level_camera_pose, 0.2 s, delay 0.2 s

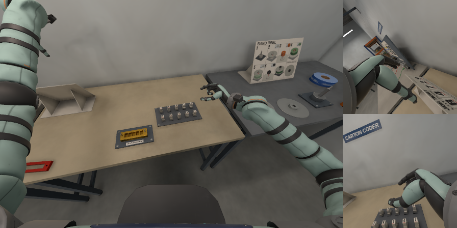R 142 339 400, -90 39 19, 12 -20 97, 29, tips 12 11 105, 13 69 105, 5 37 62. L -578 198 508, -29 94 19, 95 31 -6, 81, tips 13 10 103, 18 -89 104, 3 -89 105. Base. Head 0 47. Camera 1429, 0 77 64, 100 0 0
R536585350410539519512480597029t500500500i500500500m500500500 L356549377471594519595531494081t500500500i500500500m500500500 B500500500 E500500

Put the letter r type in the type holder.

R517598362419559501493490599033t500496500i500503500 L355549377471594519595531494081
